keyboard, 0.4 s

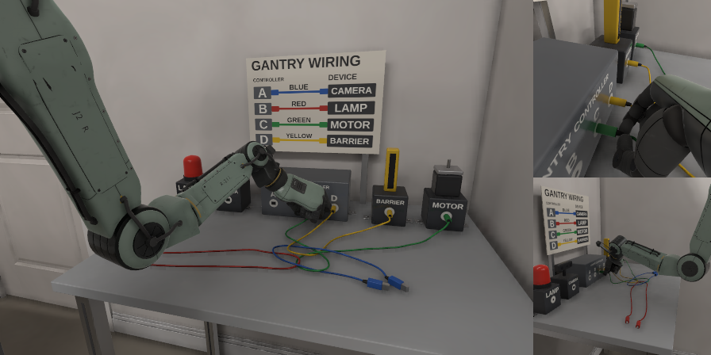R 113 369 839, 16 87 47, 94 0 -34, 0, tips 20 48 127, 25 66 130, 8 54 76, -14 52 68. Base. Camera 398, -1 29 96, 100 3 0

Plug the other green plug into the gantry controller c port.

> a1 f1 s5 z9 thumb -1 -16 2 index -2 15 2 middle 0 -1 13 ring 0 -2 11
